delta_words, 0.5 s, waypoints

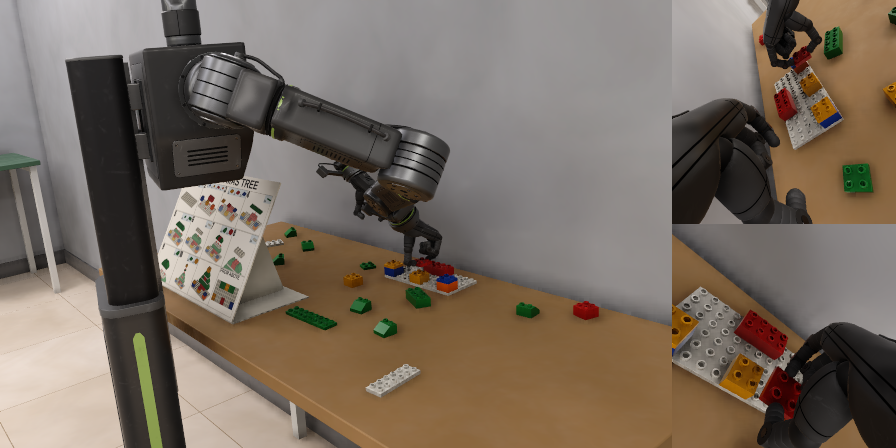R 151 450 1322, -1 100 1, 84 0 54, 17, tips 14 18 91, 14 58 91, 6 38 52, -8 36 47, -18 35 43. L 56 395 1515, 1 100 0, -75 0 66, 28, tips 13 -11 90, 13 -67 92, 5 -37 63, -8 -34 55, -18 -33 50. Base. Camera 506, -2 25 97, 100 8 0

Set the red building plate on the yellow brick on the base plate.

R left 10 down 17 away 31 ccw 7 close 15t501511496i502488495m500500500r500500500l500500500 L right 0 open 1t499500501i500500500m500500499r500500500l500500500 B500500500
